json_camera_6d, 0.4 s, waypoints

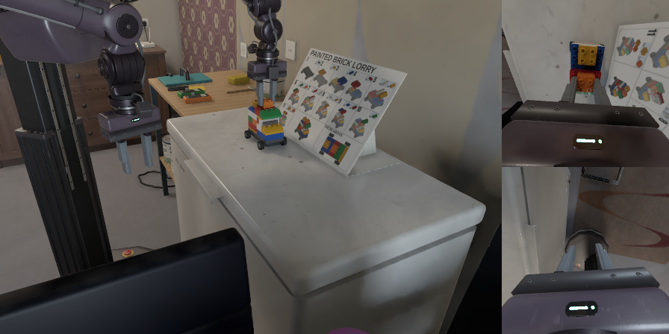R -242 -6 774, 0 89 46, -75 31 -59, 38. L 48 -207 1128, -1 89 46, 91 -19 38, 30. Base. Camera 475, 0 -89 -46
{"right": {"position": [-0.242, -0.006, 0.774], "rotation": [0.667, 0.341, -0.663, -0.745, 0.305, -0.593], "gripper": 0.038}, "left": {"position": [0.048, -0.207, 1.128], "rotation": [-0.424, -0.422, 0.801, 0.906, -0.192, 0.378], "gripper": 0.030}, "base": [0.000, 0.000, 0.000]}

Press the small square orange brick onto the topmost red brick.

{"right": {"position": [-0.242, -0.005, 0.774], "rotation": [0.669, 0.342, -0.660, -0.743, 0.307, -0.594], "gripper": 0.038}, "left": {"position": [0.048, -0.203, 1.129], "rotation": [-0.425, -0.421, 0.802, 0.905, -0.193, 0.378], "gripper": 0.019}, "base": [0.000, 0.000, 0.000]}
